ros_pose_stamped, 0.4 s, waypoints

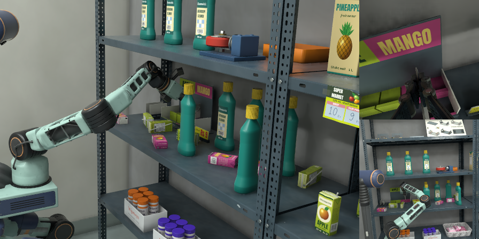R 695 -90 100, 82 0 -58, 0 -100 0, 2. Base. Camera -351 -1632 532, 52 82 -25, 85 -53 3
pose: {position: {x: 0.6946, y: -0.0904, z: 0.1001}, orientation: {x: 0.888, y: 0.001, z: 0.460, w: 0.000}}
gripper: {position: 0.0016}
base: {forward: 0.0000, left: 0.0000, turn_left: 0.000}

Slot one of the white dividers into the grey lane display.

pose: {position: {x: 0.6961, y: -0.0909, z: 0.0966}, orientation: {x: 0.888, y: 0.001, z: 0.460, w: 0.002}}
gripper: {position: 0.0000}
